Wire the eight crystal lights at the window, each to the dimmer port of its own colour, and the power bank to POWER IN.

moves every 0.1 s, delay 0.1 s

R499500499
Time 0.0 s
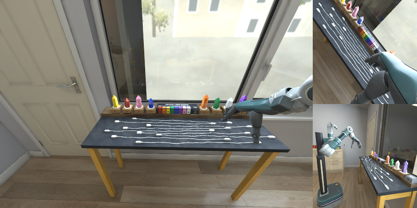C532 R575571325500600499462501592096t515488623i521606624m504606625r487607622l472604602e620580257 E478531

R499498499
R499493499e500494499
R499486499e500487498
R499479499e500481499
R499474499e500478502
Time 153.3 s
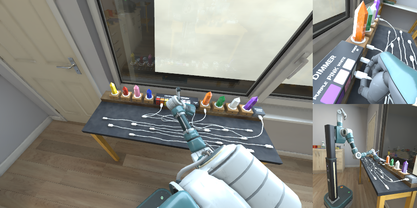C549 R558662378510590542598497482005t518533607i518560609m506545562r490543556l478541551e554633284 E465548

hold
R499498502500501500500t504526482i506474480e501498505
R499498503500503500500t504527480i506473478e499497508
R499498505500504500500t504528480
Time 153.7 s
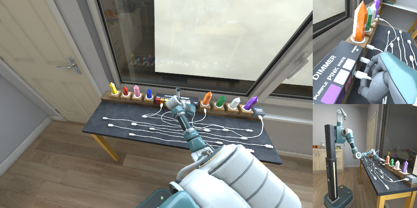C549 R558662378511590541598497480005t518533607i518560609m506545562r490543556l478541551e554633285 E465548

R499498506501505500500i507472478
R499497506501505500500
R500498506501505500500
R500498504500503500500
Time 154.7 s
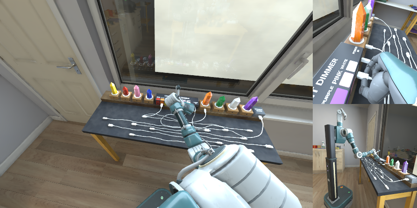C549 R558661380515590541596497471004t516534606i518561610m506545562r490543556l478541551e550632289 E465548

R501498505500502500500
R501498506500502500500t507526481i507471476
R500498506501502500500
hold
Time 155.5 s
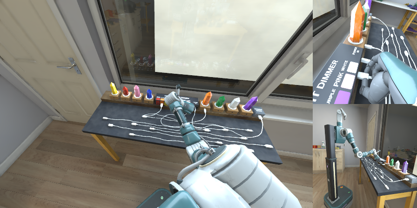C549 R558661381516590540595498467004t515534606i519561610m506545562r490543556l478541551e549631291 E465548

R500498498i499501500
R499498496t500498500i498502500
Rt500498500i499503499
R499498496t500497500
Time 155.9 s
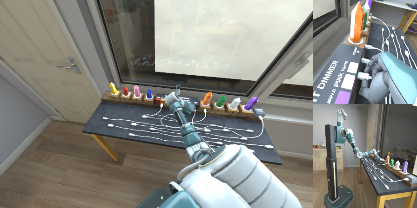C549 R558661379516590540595498468007t515532606i518564610m506545562r490543556l478541551e549632289 E465548

R499493496t501494501i499506499m500499504r500498503l500499501
R499488496t502495500i500504499m500498507r500497504l501498505
R499485495t502497500i500502499m500499508r500498506
R500485494i500499499m500500506l500499503
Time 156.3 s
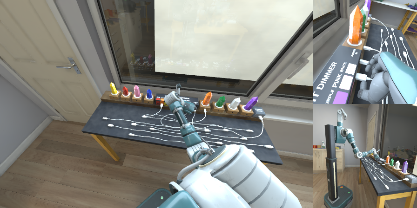C549 R558658378516590540595498468014t516527606i518568608m506543569r490540560l479539555e549632289 E465548

R500489495m500500505r500500502l500500502
Rr500500502l500500502
Rr500500502
Rr500500502l500500502
Rr500500502
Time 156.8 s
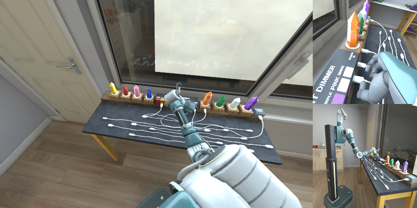C549 R558655377516590540595498468014t517527606i517567608m506543574r490540564l478539558e550632289 E465548

R500495496500500499500i500499500r500500502l501500502
R501488490499498499500t501508497i501493497m500500499r500501500l501500500
R505485486496495498500t501502500i500498500m500500501r500500501l500500501e504503492
R512488485491490496500t501506498i501494498m500501500r500500499l500500499e502505488
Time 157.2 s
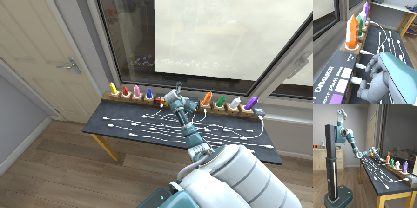C549 R558652375516591539596496471007t517531605i518563606m506543573r490541565l479539559e551632287 E465548

R518494487488486495500t501513495i502487494m500500498r500500497l500500498e501505486
R523497488488485494500t500499500i500499500m500500501r500500501l501500500e506504485
R526499487488485494500t500495503i499506503r500500502l500500501e517501485
R527499487488484494500r500500502
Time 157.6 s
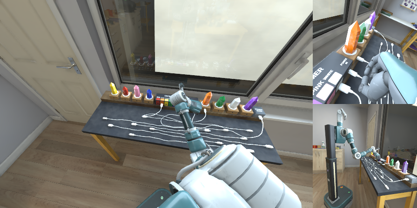C549 R567650370516595527599486492003t518533605i518560606m506543574r490540566l479539559e554634281 E465548

R527499488487484494500i499504502
R527499487487485494500
R526499487488485494500
R526499487488485494500
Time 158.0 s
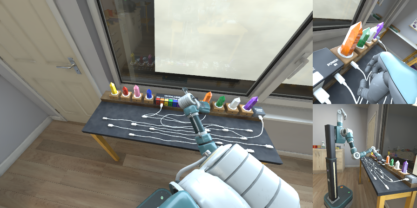C549 R579650364520597512596478520008t518530607i518564608m506543575r490540566l478539559e566631275 E465548

R526499487488484495500
R527499488488484495500
R527500487488485494500
R526500487487485494500
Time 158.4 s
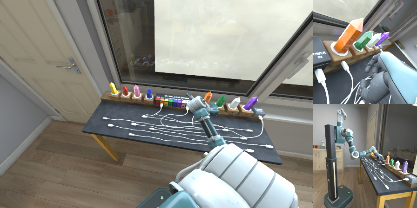C549 R589650360525597502588477541008t518530607i518564608m506543575r490540566l478539559e578627269 E465548

R526500487487485494500e530482485
R525501488488484495500e529480485
R524505488488485495500
R522508489488485495500
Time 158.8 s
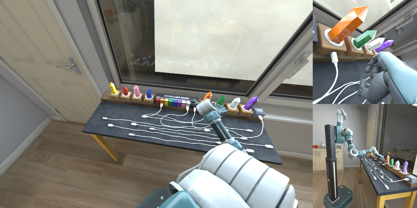C549 R599651355532594491575480563008t518530607i518564608m506543575r490540566l478539559e589619263 E465548

R517513490488485494500
R511517493488484494500
R505520496487484494500
R501520498487484495500
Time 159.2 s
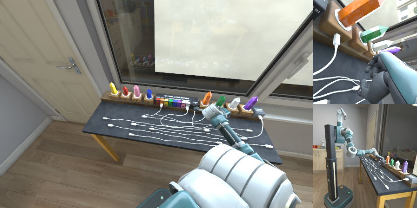C549 R605657352543589484558487581008t518530607i518564608m506543575r490540566l478539559e595614260 E465548

R499518499488484495500
R498516499488484495500
R498514499490487495500
R498514499492490496500
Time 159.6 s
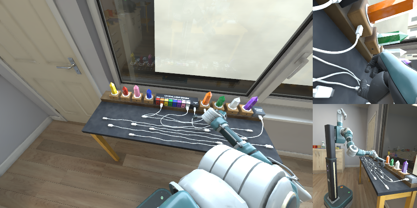C549 R605664352553582479539498592008t518530607i518564608m506543575r490540566l478539559e598610261 E465548

R498511499496494498500
R499505500e502497503
hold
hold
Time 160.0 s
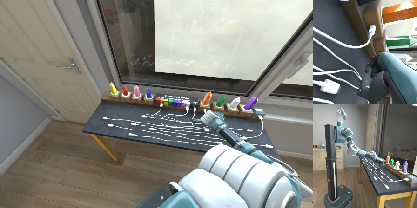C549 R605667352555581479534501594008t518530607i518564608m506543575r490540566l478539559e599609262 E465548

R499500499
hold
hold
hold
R498500500
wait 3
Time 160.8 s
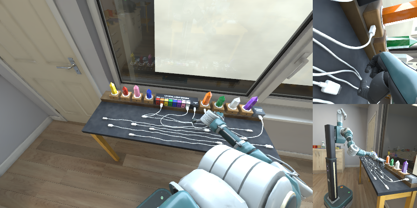C549 R605667352555581479534501594008t518530607i518564608m506543575r490540566l478539559e599609262 E465548

R502491496
R505483492
R507478489
R508478488
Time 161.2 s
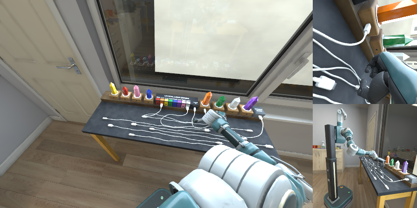C549 R607662350555581479534501594008t518530607i518564608m506543575r490540566l478539559e601607259 E465548

R507480490
R505484493
R502491496
hold
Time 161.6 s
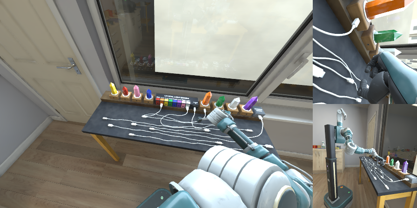C549 R609656347555581480534501594008t518530607i518564608m506543575r490540566l478539559e603604256 E465548

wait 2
R500501500
R501502499500499500500
R502504498500498500500
R502505497500498500500
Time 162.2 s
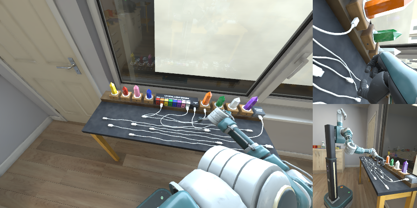C549 R610656347555581480533501594008t518530607i518564608m506543575r490540566l478539559e603604255 E465548

R502505498500498500500
R501505498500498500500
R502505498500498499500
R502505498500497499500
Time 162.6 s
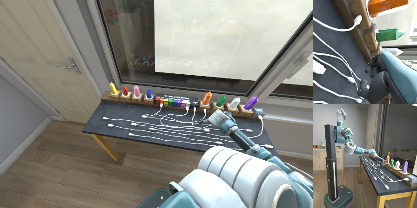C549 R611659346556581482530501595008t518530607i518564608m506543575r490540566l478539559e603604253 E465548

R502504498
R502504498500498500500
R502505498500498500500
R502505498500497500500
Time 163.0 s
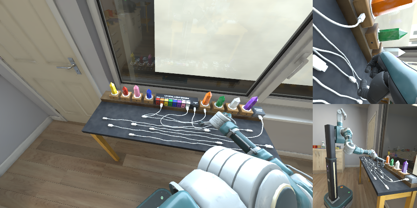C549 R612661346557580483527501596008t518530607i518564608m506543575r490540566l478539559e603604252 E465548

R501504498
R502504499500498500500
R502505499500498500500
R502505498500497500500e503496499
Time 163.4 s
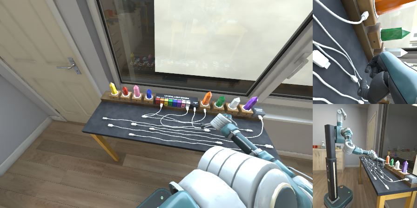C549 R613663345557580485524501597008t518530607i518564608m506543575r490540566l478539559e603603251 E465548

R501505498
R502504498500498500500
R501504499500498500500
R502504498500498500500
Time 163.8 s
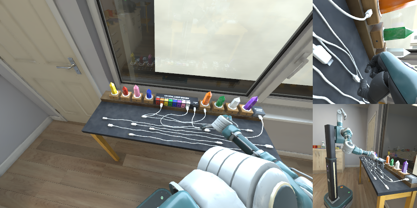C549 R614665345558580487521501598008t518530607i518564608m506543575r490540566l478539559e604602250 E465548

R501505498500498500500
R502505498500497500500
R502505498
R502505498500498500500
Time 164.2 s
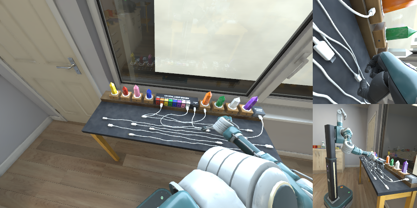C549 R615667345558580489518501598008t518530607i518564608m506543575r490540566l478539559e604602249 E465548

R501505498500498500500
R501505498500497500500
R501505498
R501505499500498500500
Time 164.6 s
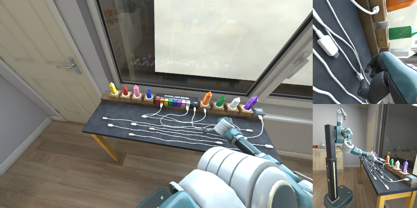C549 R616669344559580490515501599008t518530607i518564608m506543575r490540566l478539559e604602248 E465548

R500505499
R500505499
R499505500
R499505500
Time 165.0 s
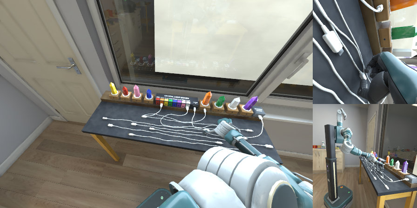C549 R617671344559580491514501599008t518530607i518564608m506543575r490540566l478539559e604602247 E465548

R499506500
R499506499
R499505500
R499499500
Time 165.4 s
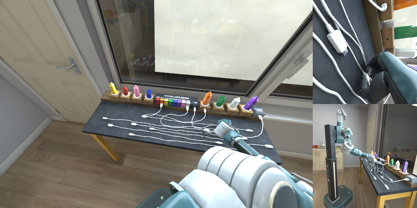C549 R617673344559580491514501599008t518530606i518564608m506543575r490540566l478539559e603604248 E465548

hold
hold
hold
hold
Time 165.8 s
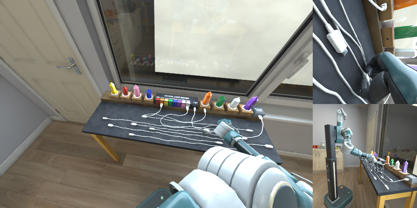C549 R617673344559581491514501599008t518530607i518564608m506543575r490540566l478539559e603603248 E465548

hold
R500499499t500503500i501497500
Rt500505500i501495500
R500499499i501495500
Ri500495500
Ri500495500
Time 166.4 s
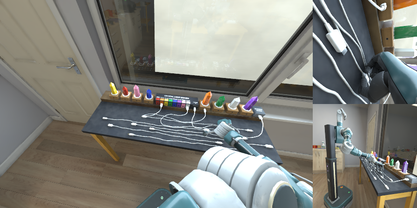C549 R617673344559581491514501599002t518534607i518560608m506543575r490540566l478539559e603603247 E465548

Rt500502497i501495497m500500499
Rt501512492i503486491m500500497r500500497l501500498
Rt503521486i505479485
R499499500t503523486i505478484m500500497r500500497l501500497
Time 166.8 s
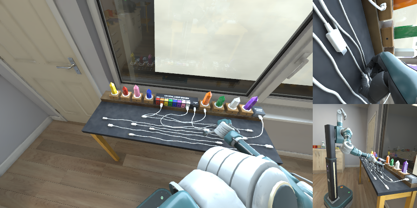C549 R617673344559581491514501599001t518535605i519558608m506543573r490540564l479539558e603603247 E465548

Rm500500497r500500497
Rt503524485m500500497r500500497l501500498
Rt503524484i505477483m500500497r500500497l500500498
R499498500m500500497r500500497l500500498
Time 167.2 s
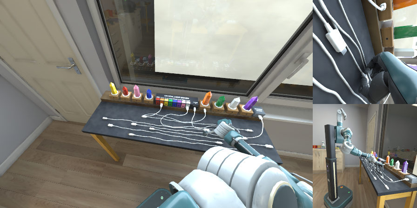C549 R617672344559581491514501599000t518535606i518557609m506543569r490540561l479539555e603603247 E465548

R500489500
R500480500500498499500m500500497r500501497l500501498
R499478499499492499500e507488492
R499482498498485498500e506488487
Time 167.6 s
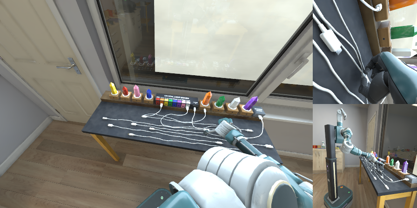C549 R617666344560580493509501600000t518535607i519557609m506543565r491541557l479540553e605600246 E465548

R499484498497482498500t503524483m500501498r499501499l500501499e505487485
R500483499497481498500e506484487
R501482500497481498500e508480489
R503483501498480498500i505476481m500501499r500501499l500501499e510477492
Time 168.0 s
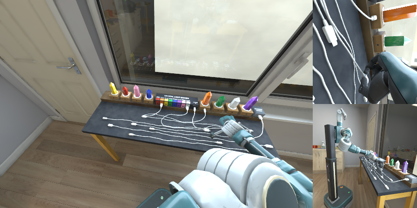C549 R618660344562578506484506598001t518535607i519557609m506544563r490542557l478541552e608594240 E465548

R505483503498480498500e512473497
R508485505497481498500e511475500
R510487507497481498500e507483502
R511490509497481498500e503493503
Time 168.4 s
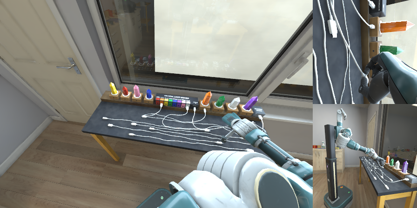C549 R620654346561577518461510591001t518535607i519557609m506545563r490542556l478542551e611584239 E465548

R513493510497481498500e502497505
R513495510498481498500e503497509
R513497509498481497500e504495511
R512499509497481497500e504496515
